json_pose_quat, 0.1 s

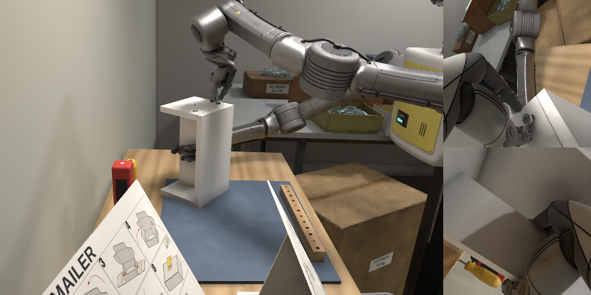R 770 -117 139, 76 65 -3, -65 76 -1, 20, tips 15 25 131, 23 66 131, 6 55 131, -11 64 131. L 665 -144 314, 17 -16 -97, 65 76 -1, 12, tips 15 -31 135, 16 -71 136, 7 -46 79, -11 -44 71. Base. Camera 805 1023 590, -13 -93 -35, -99 12 6
{"right": {"position": [0.770, -0.117, 0.139], "rotation": [0.655, -0.253, 0.672, 0.236], "gripper": 0.020, "thumb": [0.015, 0.025, 0.131], "index": [0.023, 0.066, 0.131], "middle": [0.006, 0.055, 0.131], "ring": [-0.011, 0.064, 0.131]}, "left": {"position": [0.665, -0.144, 0.314], "rotation": [0.110, 0.342, 0.932, -0.043], "gripper": 0.012, "thumb": [0.015, -0.031, 0.135], "index": [0.016, -0.071, 0.136], "middle": [0.007, -0.046, 0.079], "ring": [-0.011, -0.044, 0.071]}, "base": [0.000, 0.000, 0.000]}

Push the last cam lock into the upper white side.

{"right": {"position": [0.770, -0.118, 0.135], "rotation": [0.655, -0.252, 0.672, 0.236], "gripper": 0.005, "thumb": [0.008, 0.067, 0.116], "index": [0.023, 0.053, 0.128], "middle": [0.006, 0.048, 0.128], "ring": [-0.011, 0.063, 0.131]}, "left": {"position": [0.671, -0.135, 0.323], "rotation": [0.113, 0.342, 0.932, -0.045], "index": [0.015, -0.070, 0.135], "middle": [0.007, -0.047, 0.080]}}
